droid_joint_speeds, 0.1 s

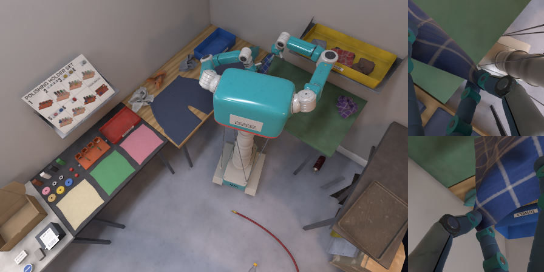R joints 87 34 -71 93 73 -75 -4, 531 -31 1138, 38 19 -91, 10 96 24, 0, tips 0 -1 123, 75 0 122, 0 6 128, -85 0 118. L joints 53 32 -45 131 -109 98 -20, 309 52 1098, 5 -37 -93, -42 -85 32, 0, tips 0 7 125, 75 0 122, 0 -2 126, -75 0 122. Torso joints 578. Base. Camera -792 -85 2350, 40 22 -89, 35 -93 -8

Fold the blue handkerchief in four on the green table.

[-0.05, -0.06, -0.02, -0.05, -0.16, 0.04, 0.33, 1.00, 0.000, 0.000, 0.000, 0.000, 0.000, 0.000, 0.000, 0.000, 0.000, 0.000, 0.000, 0.000, 0.32, 0.02, -0.14, -0.20, 0.30, 0.04, 0.20, 1.00, 0.000, 0.000, 0.000, 0.000, 0.000, 0.000, 0.000, 0.000, 0.000, 0.000, 0.000, 0.000, 0.001, 0.000, 0.000, 0.00]
